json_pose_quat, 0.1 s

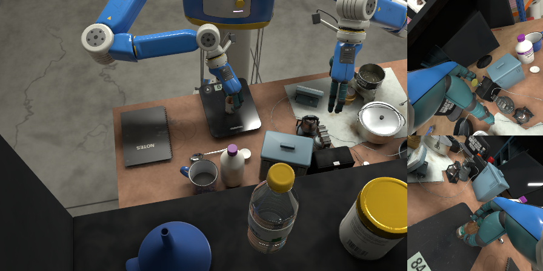R 405 46 79, 0 0 -100, 79 61 0, 42, tips 15 19 124, 21 75 126, 4 77 125. L 497 320 278, 0 0 -100, -100 0 0, 96, tips 15 12 123, 21 -106 124, 4 -106 125. Base. Camera 1205 123 1154, -52 -11 -85, -14 99 -5
{"right": {"position": [0.405, 0.046, 0.079], "rotation": [0.001, 0.439, 0.898, -0.001], "gripper": 0.042, "thumb": [0.015, 0.019, 0.124], "index": [0.021, 0.075, 0.126], "middle": [0.004, 0.077, 0.125]}, "left": {"position": [0.497, 0.320, 0.278], "rotation": [0.002, 0.707, -0.707, 0.000], "gripper": 0.096, "thumb": [0.015, 0.012, 0.123], "index": [0.021, -0.106, 0.124], "middle": [0.004, -0.106, 0.125]}, "base": [0.000, 0.000, 0.000]}

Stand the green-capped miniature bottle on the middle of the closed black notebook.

{"right": {"position": [0.405, 0.046, 0.073], "gripper": 0.034, "thumb": [0.015, 0.023, 0.124], "index": [0.021, 0.070, 0.125], "middle": [0.004, 0.072, 0.125]}, "left": {"position": [0.497, 0.321, 0.278]}}
